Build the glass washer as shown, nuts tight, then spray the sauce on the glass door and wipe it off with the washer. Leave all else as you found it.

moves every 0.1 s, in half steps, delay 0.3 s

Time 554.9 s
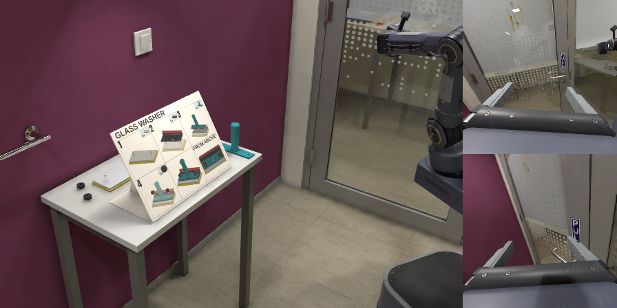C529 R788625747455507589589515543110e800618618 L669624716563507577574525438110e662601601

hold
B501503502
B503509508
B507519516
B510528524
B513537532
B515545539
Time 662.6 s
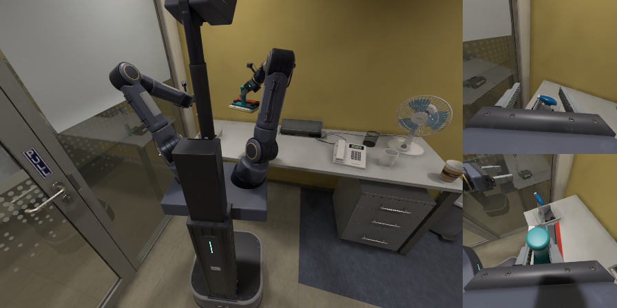C535 R508594542442571539557501582030e541534442 L426600561492528596600500509080e390540455

hold
hold
hold
L502516501503502502500
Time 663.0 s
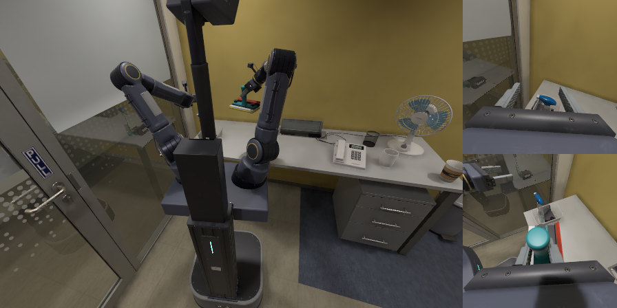C535 R509594542442571539557501582030e541534442 L427600561492528596600500509080e390540455

L503538506506504501500
L505564512511508501500
L508578514515510502500
L510588515515512502500
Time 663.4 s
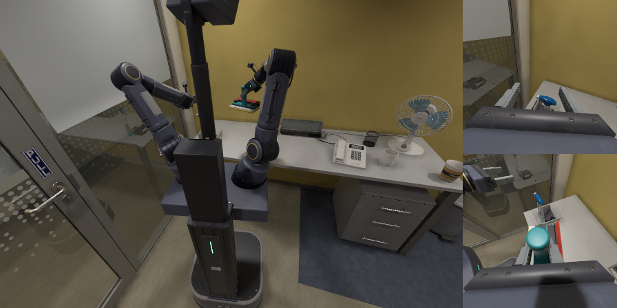C535 R509594542442571540557501582030e541534442 L427602562492526596600501508080e389541456

L513588514517512503500
L511588513517510503500
L511586513517510503500
L510586515517512503500
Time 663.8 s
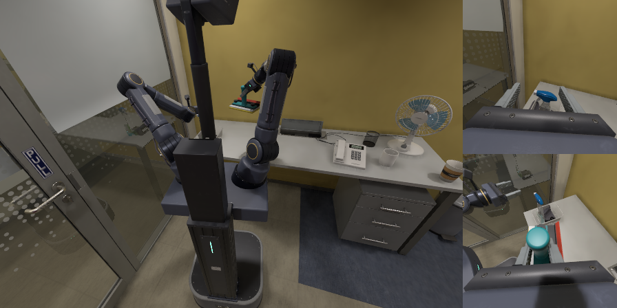C535 R509594542442571540557501582030e541534442 L429619565499517599600501501080e381554475

L511586513514512503500
L508568509512508502500
L506548506511506501500
L503524502
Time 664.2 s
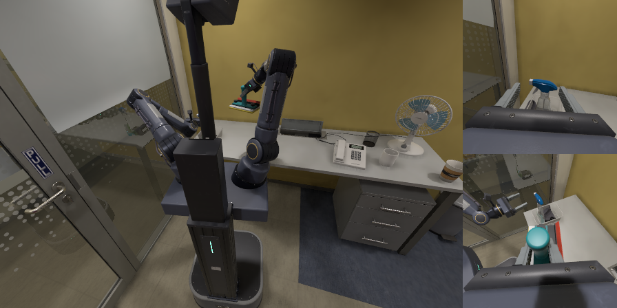C535 R509594542442571539557501582030e541534442 L431638569507505600600504493080e375577494

hold
hold
L501498498
hold
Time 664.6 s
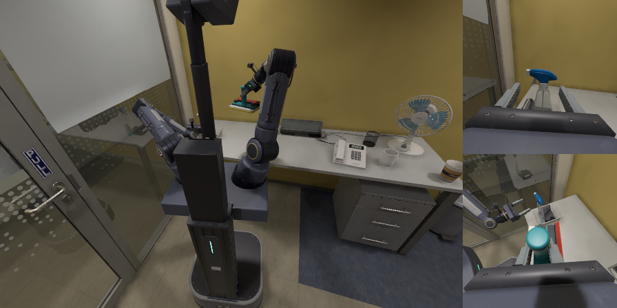C535 R509594542442571539557501582030e541534442 L432647570510500599599505490080e373591500

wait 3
L498496499
hold
L500498500
hold
hold
L501504510
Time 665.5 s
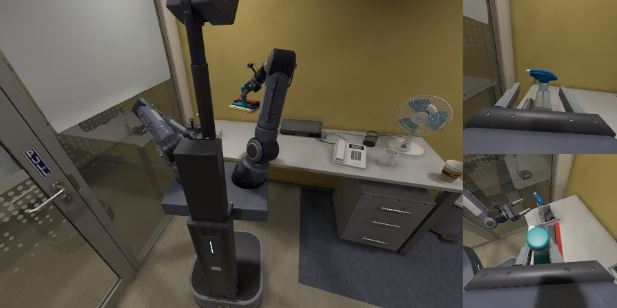C535 R509594542442571539557501582030e541534442 L432647571510500599599505490080e373591500

L504508525500500500497
L506514542
L508518551
L507518552
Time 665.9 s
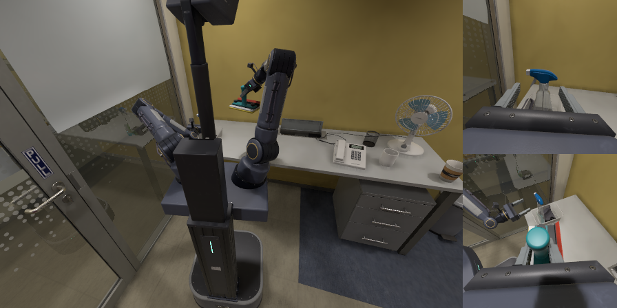C535 R509594542442571539557501582030e541534442 L432648572510500599599505490080e373591500

L506512550499500502497
L506506550
L505504547
L505502544e517508514
